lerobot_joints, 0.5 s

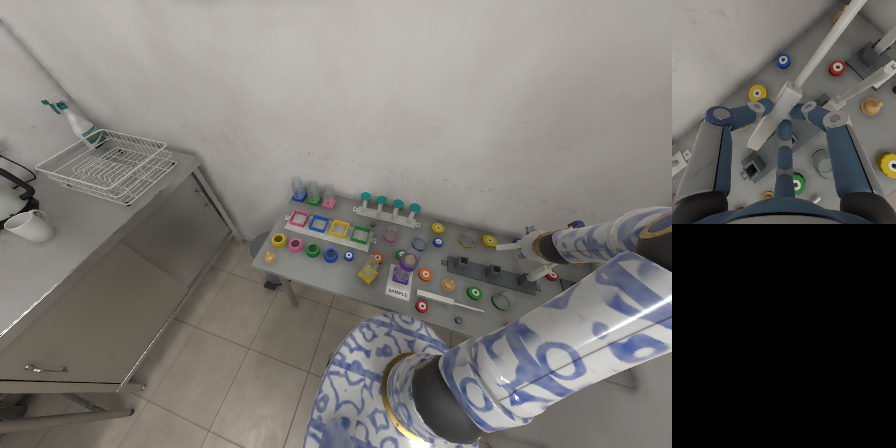R joints 42 28 12 118 21 -8 106, 547 -295 984, 58 -33 -74, -80 -40 -45, 19, tips 0 -23 147, 11 9 146, -12 9 145. Torso joints 577. Base. Camera 9 173 1593, 56 19 -80, 32 -95 0
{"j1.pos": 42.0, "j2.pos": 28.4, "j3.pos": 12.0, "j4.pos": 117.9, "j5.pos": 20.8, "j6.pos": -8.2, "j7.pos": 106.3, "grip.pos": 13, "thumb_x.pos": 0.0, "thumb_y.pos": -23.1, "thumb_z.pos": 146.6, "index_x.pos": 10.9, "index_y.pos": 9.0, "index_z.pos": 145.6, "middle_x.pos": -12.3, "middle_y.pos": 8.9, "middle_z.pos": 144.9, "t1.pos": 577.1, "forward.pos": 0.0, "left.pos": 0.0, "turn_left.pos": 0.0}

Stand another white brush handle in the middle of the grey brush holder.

{"j1.pos": 24.2, "j2.pos": 31.5, "j3.pos": 5.0, "j4.pos": 124.6, "j5.pos": 42.1, "j6.pos": -38.0, "j7.pos": 99.2, "grip.pos": 3, "thumb_x.pos": 0.0, "thumb_y.pos": -16.3, "thumb_z.pos": 144.1, "index_x.pos": 8.4, "index_y.pos": 3.5, "index_z.pos": 143.6, "middle_x.pos": -11.1, "middle_y.pos": 5.9, "middle_z.pos": 143.8, "t1.pos": 577.1, "forward.pos": 0.0, "left.pos": 0.0, "turn_left.pos": 0.0}
